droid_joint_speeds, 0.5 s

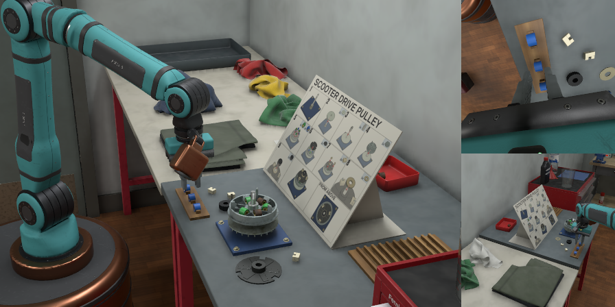R joints 24 0 108 0 72 38, 594 -243 60, 0 0 -100, 89 46 0, 24. Base. Camera 942 -1606 786, -16 89 -42, 98 17 -1

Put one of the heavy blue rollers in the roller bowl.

[-0.01, 0.02, 0.07, 0.00, -0.09, 0.01, 0.79, 0.000, 0.000, 0.000]
